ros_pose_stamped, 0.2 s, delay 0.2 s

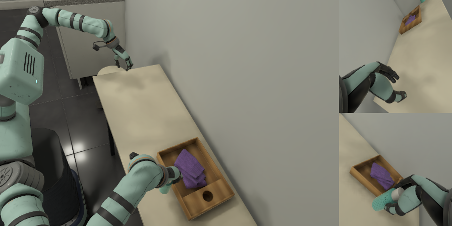R 553 -360 965, -1 0 -100, 100 0 -1, 31, tips 13 18 104, 18 63 105, 3 61 106. L 588 269 922, 1 -1 -100, -75 66 -1, 32, tips 12 -17 104, 18 -61 105, 3 -62 105. Base. Camera 352 -587 1690, 35 52 -78, 91 -40 14
right_pose: {position: {x: 0.5531, y: -0.3602, z: 0.9653}, orientation: {x: -0.706, y: -0.708, z: 0.002, w: 0.004}}
right_gripper: {position: 0.0309}
right_thumb: {thumb_x: 0.0130, thumb_y: 0.0182, thumb_z: 0.1045}
right_index: {index_x: 0.0181, index_y: 0.0628, index_z: 0.1052}
right_middle: {middle_x: 0.0030, middle_y: 0.0607, middle_z: 0.1057}
left_pose: {position: {x: 0.5880, y: 0.2686, z: 0.9225}, orientation: {x: -0.410, y: 0.912, z: -0.004, w: 0.002}}
left_gripper: {position: 0.0319}
left_thumb: {thumb_x: 0.0125, thumb_y: -0.0171, thumb_z: 0.1044}
left_index: {index_x: 0.0180, index_y: -0.0615, index_z: 0.1049}
left_middle: {middle_x: 0.0035, middle_y: -0.0617, middle_z: 0.1053}
base: {forward: 0.0000, left: 0.0000, turn_left: 0.000}

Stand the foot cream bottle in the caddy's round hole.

right_pose: {position: {x: 0.6312, y: -0.4022, z: 0.9704}, orientation: {x: -0.773, y: -0.634, z: 0.001, w: 0.000}}
right_gripper: {position: 0.0157}
right_thumb: {thumb_x: 0.0140, thumb_y: 0.0380, thumb_z: 0.0990}
right_index: {index_x: 0.0176, index_y: 0.0520, index_z: 0.1032}
right_middle: {middle_x: 0.0034, middle_y: 0.0518, middle_z: 0.1029}
left_pose: {position: {x: 0.5883, y: 0.2686, z: 0.9223}, orientation: {x: -0.409, y: 0.912, z: -0.004, w: 0.001}}
left_thumb: {thumb_x: 0.0125, thumb_y: -0.0169, thumb_z: 0.1042}
left_middle: {middle_x: 0.0031, middle_y: -0.0619, middle_z: 0.1052}
